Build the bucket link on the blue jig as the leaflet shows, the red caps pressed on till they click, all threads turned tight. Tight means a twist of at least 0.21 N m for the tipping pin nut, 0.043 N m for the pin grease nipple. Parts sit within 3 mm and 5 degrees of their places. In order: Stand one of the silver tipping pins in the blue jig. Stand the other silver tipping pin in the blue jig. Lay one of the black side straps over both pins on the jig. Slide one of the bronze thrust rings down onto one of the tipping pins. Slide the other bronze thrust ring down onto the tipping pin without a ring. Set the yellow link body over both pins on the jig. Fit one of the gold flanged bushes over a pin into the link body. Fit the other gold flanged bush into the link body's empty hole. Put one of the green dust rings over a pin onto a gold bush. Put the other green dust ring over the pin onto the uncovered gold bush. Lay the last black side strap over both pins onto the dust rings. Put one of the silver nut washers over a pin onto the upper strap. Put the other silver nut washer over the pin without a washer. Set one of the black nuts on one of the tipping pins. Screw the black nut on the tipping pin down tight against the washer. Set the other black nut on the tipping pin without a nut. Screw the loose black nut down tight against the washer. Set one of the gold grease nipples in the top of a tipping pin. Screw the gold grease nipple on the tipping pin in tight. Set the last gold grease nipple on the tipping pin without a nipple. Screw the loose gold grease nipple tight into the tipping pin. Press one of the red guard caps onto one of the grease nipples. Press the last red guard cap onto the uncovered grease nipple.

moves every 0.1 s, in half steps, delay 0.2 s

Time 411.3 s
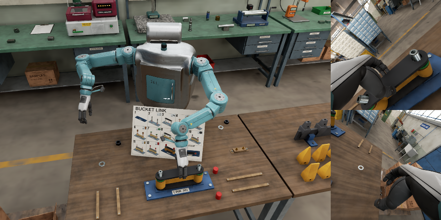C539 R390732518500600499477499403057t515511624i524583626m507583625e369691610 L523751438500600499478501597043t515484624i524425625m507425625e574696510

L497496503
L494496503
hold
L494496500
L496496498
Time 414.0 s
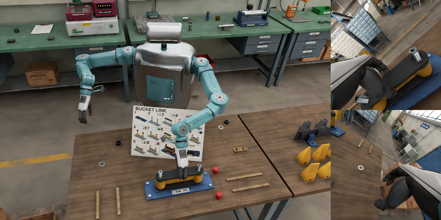C539 R390732518500600499477499403057t515511624i524583626m507583625e369691610 L523752438499600499478501597048t515487624i524424626m507423625e575696510

Lt500508500i500490500m500490500
Lt500506500i500494500m500493500
Lt500502500m499497500
Lt500499500
L500494500
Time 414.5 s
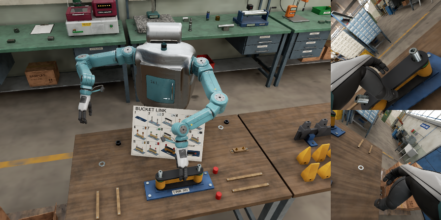C539 R390732518500600499477499403057t515511624i524583626m507583625e369691610 L523753438499600499478500597064t515493624i524415626m507414625e575696510

L500486500
L500476500
L501472501
L500474500
L499482501
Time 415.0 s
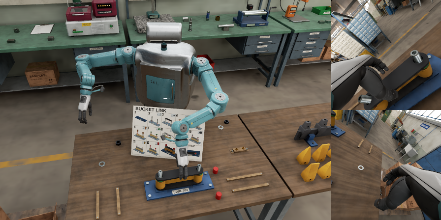C539 R390732518500600499477499403057t515511624i524583626m507583625e369691610 L523748438499600499477500597062t515492624i524415626m506414625e575695510

L499490501
L500496500
hold
hold
hold
hold
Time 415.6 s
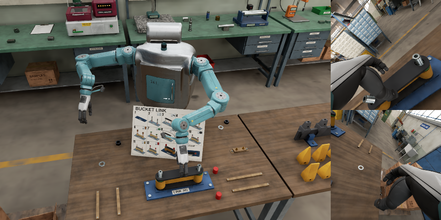C539 R390732518500600499477499403057t515511624i524583626m507583625e369691610 L523746438499600499478500597062t515492624i524415626m506414625e575694510

hold
L500502500
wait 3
Li500499500m500501500
Lt500504501i498494501m499511498
Lt500512500i495486500m499533479
Lt500517499i494484499m500539461
Lt500516498i493487497m501527456
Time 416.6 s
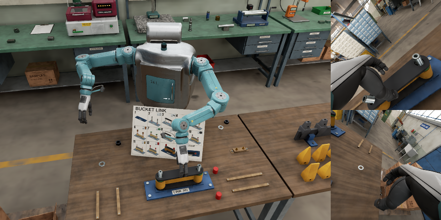C539 R390732518500600499477499403057t515511624i524583626m507583625e369691610 L523746438499600499478500597063t515497625i522408626m505429620e575694510

Li496493498m501511470
hold
Lm500501495
Lm500500498
L503492500t500495502i499506502
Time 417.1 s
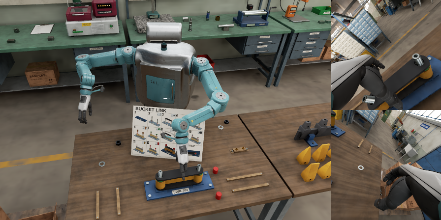C539 R390732518500600499477499403057t515511624i524583626m507583625e369691610 L523746438499600499478500597072t515513623i515395624m506457575e575694510

L508480503500502500500t500489502i499511502
L525466512500510503500t500488501i500512501
L552460522503518506500t500488501i500511498
L574460534505526509500t500492500i500509492e600476538
L585464546507534510500i500511485e611474552
